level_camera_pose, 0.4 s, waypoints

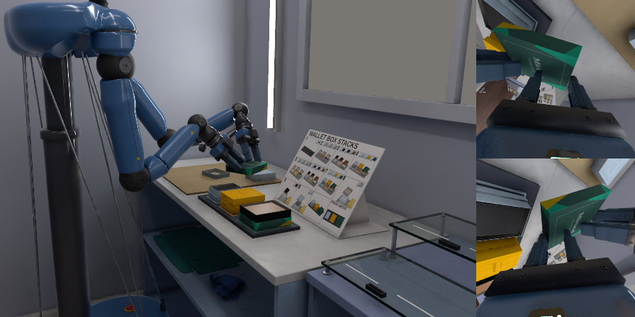R 7 382 1659, 69 71 16, 28 -47 84, 34. L 63 380 1741, 25 80 -54, 64 29 72, 52. Base. Camera 513, 0 21 98, 100 -1 0
R502596665569571516528453584034 L516595685525580446564529572052 B500500500

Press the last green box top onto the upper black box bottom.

R508594646571570504542452577032 L524593663514579441576530558051
